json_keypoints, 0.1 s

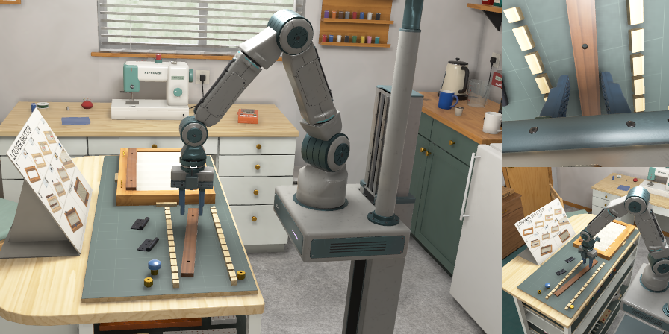R 455 85 55, 0 0 -100, -99 15 0, 37. Base. Camera 624 1550 708, -21 -92 -33, -98 20 6
{"arm": {"points": [455.0, 85.5, 174.7, 483.0, 80.9, 54.6, 426.6, 89.7, 54.7]}, "base": [0.0, 0.0, 0.000]}

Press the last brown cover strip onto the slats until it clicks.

{"arm": {"points": [455.6, 89.6, 173.5, 483.6, 85.0, 53.4, 427.3, 93.7, 53.5]}}
